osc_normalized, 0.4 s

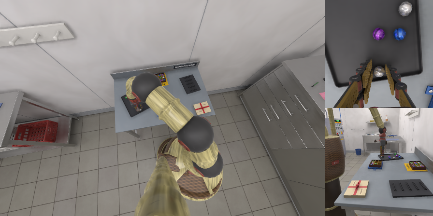R 339 508 31, 0 -1 -100, 59 -81 0, 30. Base. Camera 31 214 998, 35 8 -93, 24 -97 0

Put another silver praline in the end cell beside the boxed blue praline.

[0.002, 0.000, 0.006, 0.000, 0.000, 0.000, 0.69, 0.000, 0.000, 0.000]
